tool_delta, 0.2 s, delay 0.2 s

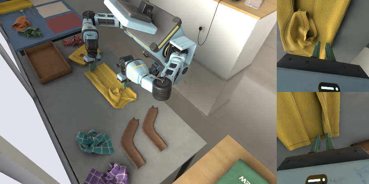R -347 930 1021, -17 98 -13, -74 -21 -64, 18. L -88 921 837, -9 99 -7, 76 12 64, 18. Base. Camera 954, 0 76 65, 100 0 0

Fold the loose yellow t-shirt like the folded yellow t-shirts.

R500484485514500500500 L499511487491500500500 B500500500
